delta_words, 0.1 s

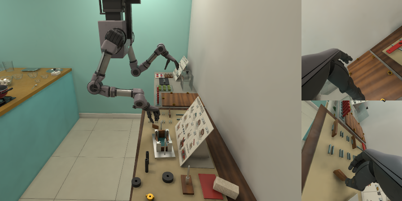R 29 708 1192, 27 94 -20, 60 0 80, 26, tips 15 27 124, 22 67 125, 5 67 125, -11 40 66, -27 37 59. L 199 452 1731, 0 100 0, -100 0 5, 96, tips 15 12 123, 26 -105 124, 5 -106 125, -16 -106 122, -40 -102 103. Base. Camera 788, 0 41 91, 100 0 0

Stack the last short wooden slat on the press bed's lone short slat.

R right 1 down 6 away 1 cw 1t500500500i500500500r500500499l500500500 L right 0t500500500 B500500500
